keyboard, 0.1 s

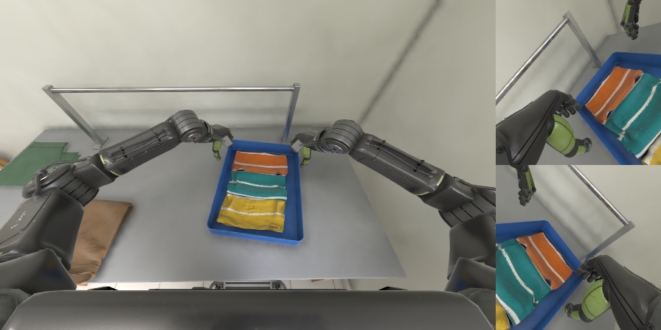R 184 467 400, 0 100 3, -23 -3 97, 58, tips 15 11 124, 21 83 125, 4 83 125, -13 84 122, -27 85 110. L -91 467 432, 0 100 4, -45 4 -89, 57, tips 15 -11 124, 21 -83 125, 4 -83 125, -13 -84 122, -28 -85 110. Base. Head 0 52. Camera 653, 0 79 61, 100 0 0

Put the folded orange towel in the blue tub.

R> d5 r7 s5 z12 thumb 0 -2 0 index 0 2 0 middle 0 2 0 ring 0 1 0 little 0 2 -1 L> a9 r7 s7 i1 z12 thumb 0 2 0 index 0 -1 0 middle 0 -1 0 ring 0 -1 0 little 0 -2 0
